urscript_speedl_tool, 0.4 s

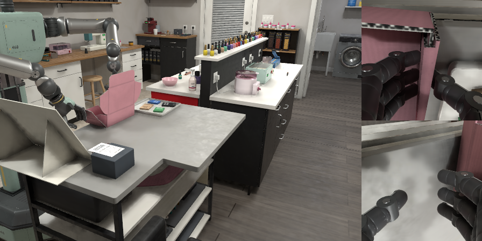R -489 528 1335, 33 85 41, 37 -52 77, 35, tips 0 -26 144, 23 27 146, 0 27 146, -23 26 147. L -331 547 1640, 16 98 -10, 49 0 87, 4, tips 0 13 144, 23 -8 146, 0 -9 146, -23 -9 146. Base. Camera 588, 0 36 93, 100 -1 0

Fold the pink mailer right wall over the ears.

speedl(in_tool([-0.007, 0.127, 0.018, -0.30, 0.00, -0.01]), a=5) # right
rq_move(179) # right
set_thumb([0.000, -0.004, 0.001]) # right
set_index([0.000, 0.000, 0.003]) # right
set_middle([0.000, 0.000, 0.003]) # right
set_ring([0.000, 0.004, 0.001]) # right
speedl(in_tool([0.000, 0.000, 0.000, 0.00, 0.00, 0.00]), a=5) # left
rq_move(255) # left
set_thumb([0.000, 0.000, 0.000]) # left
set_index([0.000, 0.000, 0.000]) # left
set_middle([0.000, 0.000, 0.000]) # left
set_ring([0.000, 0.000, 0.000]) # left
set_base([0.000, 0.000, 0.000])
